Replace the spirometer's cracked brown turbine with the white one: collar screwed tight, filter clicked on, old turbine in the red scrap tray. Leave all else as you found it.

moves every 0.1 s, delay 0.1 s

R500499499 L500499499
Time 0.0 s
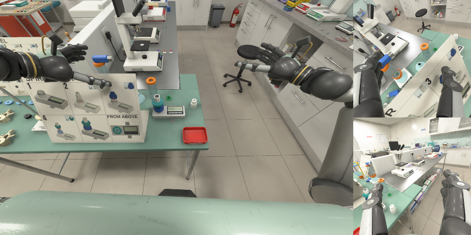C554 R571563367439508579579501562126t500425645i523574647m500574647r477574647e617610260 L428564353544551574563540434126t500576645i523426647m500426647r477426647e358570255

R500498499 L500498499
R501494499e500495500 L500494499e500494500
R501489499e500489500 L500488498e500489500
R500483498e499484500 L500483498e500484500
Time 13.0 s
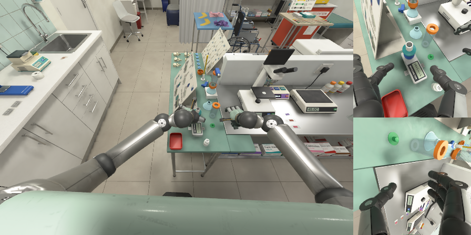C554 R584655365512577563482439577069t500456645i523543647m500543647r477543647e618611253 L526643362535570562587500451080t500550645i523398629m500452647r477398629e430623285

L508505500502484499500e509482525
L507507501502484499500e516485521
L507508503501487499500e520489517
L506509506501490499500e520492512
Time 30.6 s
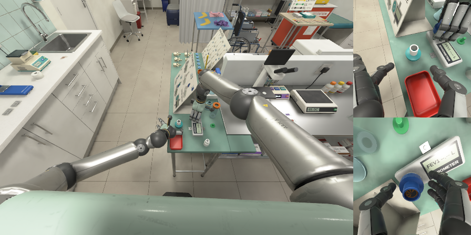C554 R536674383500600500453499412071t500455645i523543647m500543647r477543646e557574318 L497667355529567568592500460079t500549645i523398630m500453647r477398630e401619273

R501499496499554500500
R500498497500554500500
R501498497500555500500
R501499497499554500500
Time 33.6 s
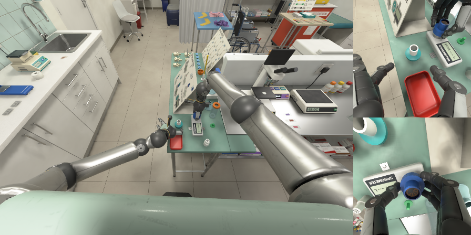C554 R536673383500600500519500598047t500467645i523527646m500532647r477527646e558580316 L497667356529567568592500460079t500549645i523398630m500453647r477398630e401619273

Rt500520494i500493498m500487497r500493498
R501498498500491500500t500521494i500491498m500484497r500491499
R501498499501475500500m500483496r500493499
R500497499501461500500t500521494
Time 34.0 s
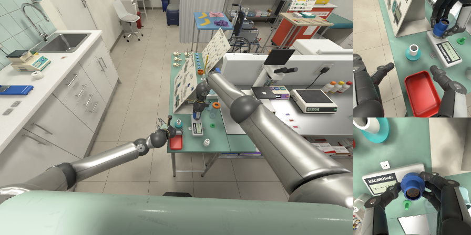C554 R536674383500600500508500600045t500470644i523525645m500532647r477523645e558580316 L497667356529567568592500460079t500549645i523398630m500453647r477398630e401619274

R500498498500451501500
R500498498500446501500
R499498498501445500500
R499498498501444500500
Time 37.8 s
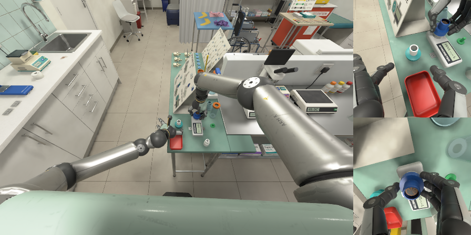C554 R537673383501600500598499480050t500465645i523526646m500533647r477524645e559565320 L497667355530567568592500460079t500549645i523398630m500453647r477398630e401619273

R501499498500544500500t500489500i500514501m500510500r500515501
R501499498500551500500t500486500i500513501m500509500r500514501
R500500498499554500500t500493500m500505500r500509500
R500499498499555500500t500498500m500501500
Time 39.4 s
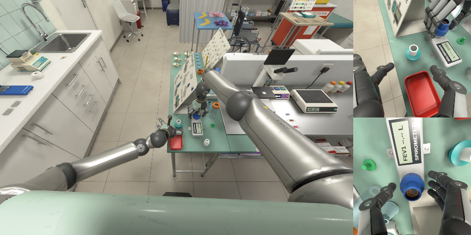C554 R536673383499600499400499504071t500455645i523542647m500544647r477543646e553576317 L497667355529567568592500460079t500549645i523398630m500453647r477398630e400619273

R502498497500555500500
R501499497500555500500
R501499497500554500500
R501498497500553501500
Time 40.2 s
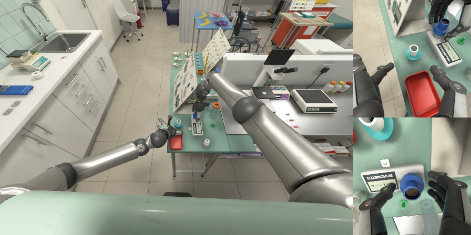C554 R536673383500600501511499599071t500455645i523542647m500544647r477543646e560581316 L497667355529567568592500460079t500549645i523398630m500453647r477398630e400619273

hold
hold
Rt500502500i500499500m500498500r500498500
Rt500505500i500495500m500495500r500495500
Rt500508500i500492500m500492500r500491500
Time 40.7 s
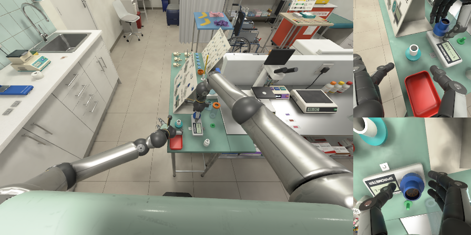C554 R536673383500600501518499598071t500455645i523542647m500543647r477543646e560581316 L497667355529567568592500460079t500549645i523398630m500453647r477398630e401619273

Rt500511500i500489500m500490500r500489500
Rt500512500i500488500m500488500r500488500
Rt500512500i500488500m500488500r500488500
Rt500511500i500494500m500493500r500495500
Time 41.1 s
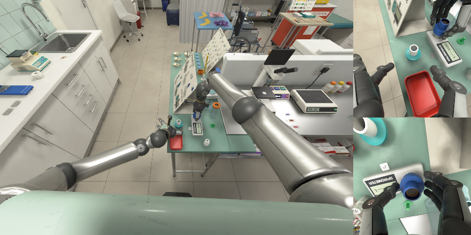C554 R536673383500600501518499598054t500463645i523534647m500535647r477533646e560581316 L497667355529567568592500460079t500549645i523398630m500453647r477398630e400619273

Rt500500499i500495499m500500499r500495500
Rt500505498i500498499m500496498r500499499
Rt500513496i500494498m500490498r500495499
Rt500522493i500491497m500486497r500492497
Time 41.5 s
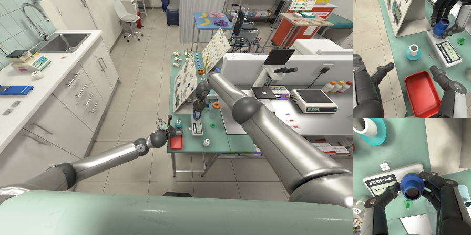C554 R536673383500600501518499598047t500467645i523525646m500532647r477525646e560581316 L497667356529567568592500460079t500549645i523398630m500453647r477398630e401619274

Rt500523493i500491497m500486497r500491498
R501498498500497500500i500492498m500485497
R501498498500483500500
R501498498500468500500
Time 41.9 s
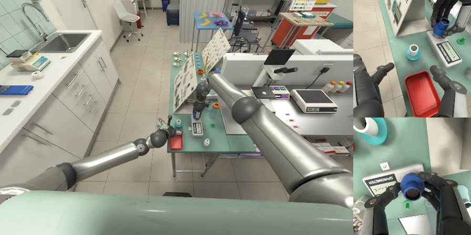C554 R536673383500600501516499599045t500469644i523522645m500531647r477523646e560581316 L497667356529567568592500460079t500549645i523398630m500453647r477398630e401619274

R501497498501456500500
R500497498501448500500
R500498498501445500500
R500498498500445500500
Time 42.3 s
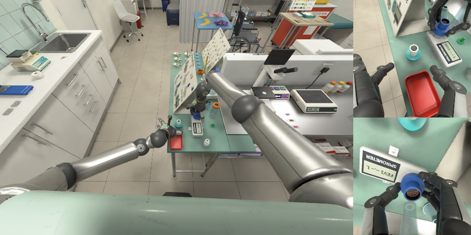C554 R536673383499600501448499585045t500469644i523522646m500531647r477523646e559579316 L497667356529567568592500460079t500549645i523398630m500453647r477398630e400619273

R500497498500444500500
R499497498501444500500
R499498497501444500500
R499498497501445501500
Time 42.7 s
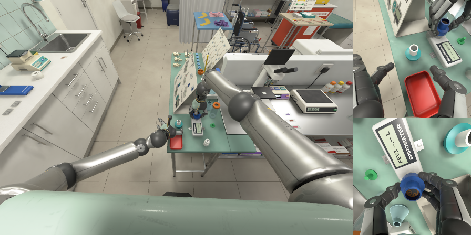C554 R536673383499600500402499519045t500469644i523522646m500531647r477523646e556577317 L497667356529567568592500460079t500549645i523398630m500453647r477398630e401619274

R499497497501445500500
R499497497501445500500
R499497496501444500500e491496502
R499497496501445500500e499495503
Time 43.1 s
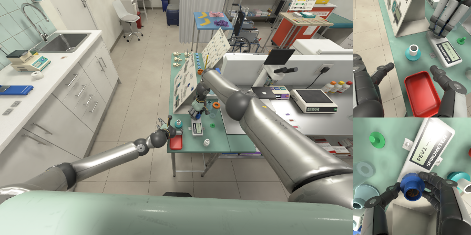C554 R536673383499600499419499442045t500469644i523522646m500531647r477523646e553575317 L497667355529567568592500460079t500549645i523398630m500453647r477398630e400619273

R499497496500444500500e504492502
R499497495500445500500e505492502
R499497495501445500500e504494503
R499497495501445500500e504493502
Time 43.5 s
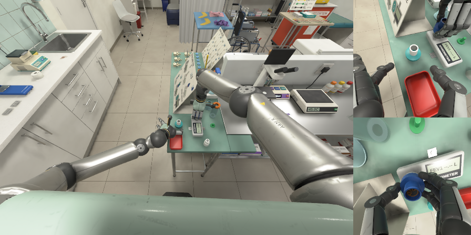C554 R536673383500600499488499401045t500469644i523522646m500531647r477523646e555572318 L497667355529567568592500460079t500549645i523398630m500453647r477398630e400619273

R500497495501444500500
R500497495500445500500
R501497495500445500500
R501497495500446500500
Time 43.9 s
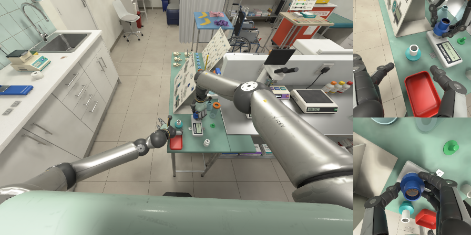C554 R536673383501600499565499424045t500469645i523522646m500531647r477523646e558569319 L497667355529567568592500460079t500549645i523398630m500453647r477398630e400619273

R501498495500451501500
R501497495500459501500e501496500
R502498495501476500500
hold
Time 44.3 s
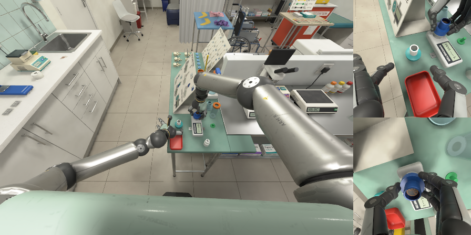C554 R536673383501600500597499476045t500469645i523522646m500531647r477523646e559565319 L497667355530567568592500460079t500549645i523398630m500453647r477398630e401619273

hold
R501498497500500500500
hold
R501498497
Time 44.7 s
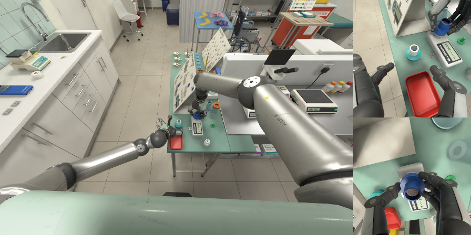C554 R536673383502600501599498484045t500469645i523522646m500531647r477523646e560564320 L497667355529567568592500460079t500549645i523398630m500453647r477398630e401619273

hold
R501499498500500500500
hold
hold
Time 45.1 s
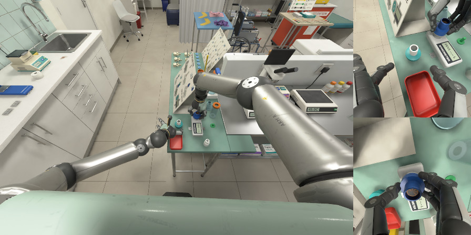C554 R536673383502600501599498484045t500469645i523522646m500531647r477523646e559565320 L497667355529567568592500460079t500549645i523398630m500453647r477398630e400619273

hold
Rt500521494i500494499m500486497r500492497
R502498497500501500500t500510498i500497500m500493499r500496499
R502497496500503501500t500499500i500499500m500500501r500500501
Ri500501500m500501500r500501500
hold
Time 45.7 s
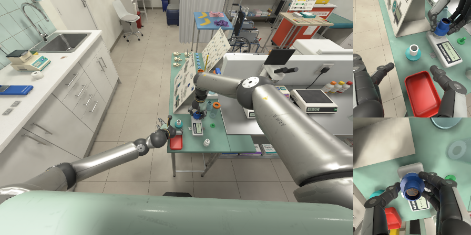C554 R536673383502600501598498482046t500468645i523522646m500532647r477523646e560564320 L497667355530567568592500460079t500549645i523398630m500453647r477398630e401619273

R501498496500500500500t500501500i500502500m500501500r500501500
R501498496500502500500t500500499i500503500m500502500r500502500
R501498497500515500500t500496500i500507500m500505500r500506500
R501499497500530500500t500492499i500516499m500508499r500513500
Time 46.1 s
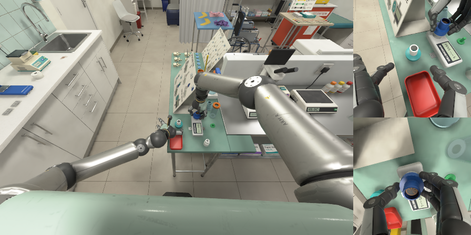C554 R537673383501600501598499481050t500466645i523524646m500533647r477524646e560564320 L497667355529567568592500460079t500549645i523398630m500453647r477398630e401619273

R500499498500541500500t500487499i500517500m500510499r500516500
R500500498499547500500t500490500m500509500r500514500
R500499498499549500500t500495500m500505500
R500499497499550500500t500500501m500501500
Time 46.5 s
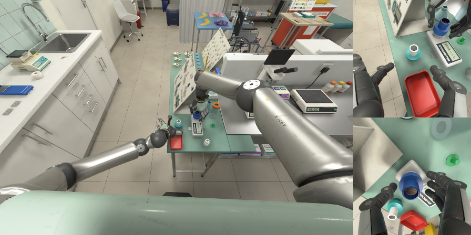C554 R536672383502600500579499438066t500457644i523539646m500541646r477537646e558568319 L497667355529567568592500460079t500549645i523398630m500453647r477398630e400619273

R501499497500550500500m500499500
R500499497500550500500
R501498497499550500500
R500499497499549500500e489503497
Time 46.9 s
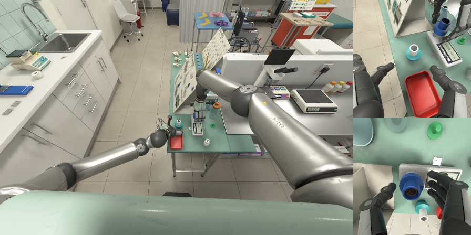C554 R536673383501600499515499401071t500455645i523542646m500544647r477543646e556572318 L497667355529567568592500460079t500549645i523398630m500453647r477398630e401619273

R500499497500550499500
R500498497500549500500e498502500
R501498496500549500500e500502500
R501498497499549500500e499500499
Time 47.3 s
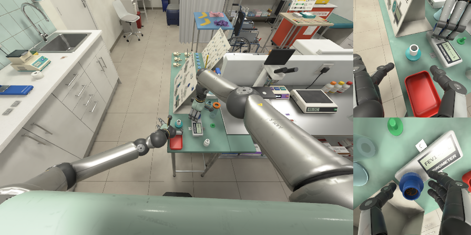C554 R536673383500600498444499417070t500455645i523542646m500543647r477543646e554573318 L497667355529567568592500460079t500549645i523398630m500453647r477398630e401619273

R501499496499544500500e496502498
R501498497500536500500e496504498
R501499497500521500500
R501499496500508500500
